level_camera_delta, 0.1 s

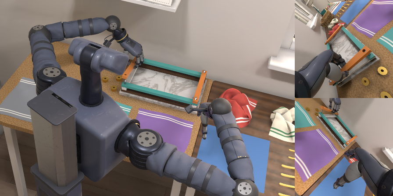R 310 1213 1145, 0 100 0, -4 0 100, 96, tips 15 -12 123, 21 106 124, 4 106 125, -13 107 122, -28 104 102. L 31 1269 1551, 2 100 8, -94 -1 33, 16, tips 14 -30 124, 19 -61 125, 4 -62 126, -12 -58 121, -27 -58 109. Base. Camera 2144, 5 69 72, 100 -8 0

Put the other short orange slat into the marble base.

R500500499500500500500 L500499499500500500485t504471489i500518492m500508497r500502499l500500500 B500500500
